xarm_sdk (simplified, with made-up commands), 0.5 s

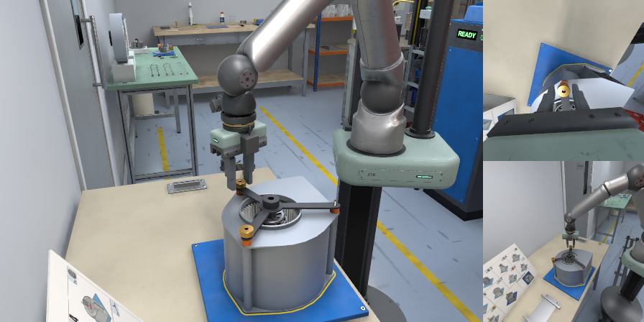R 410 -347 200, 0 0 -100, -72 70 0, 33. Base. Camera 1136 -239 586, -90 -13 -42, -13 99 -2
arm.set_servo_cartesian([410.1, -347.5, 199.6, -179.9, -0.2, -134.2])
arm.set_gripper_position(257)
base.move(0.0, 0.0, 0.0)

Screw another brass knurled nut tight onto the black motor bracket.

arm.set_servo_cartesian([409.6, -347.7, 199.7, -179.9, -0.2, -123.5])
arm.set_gripper_position(2)
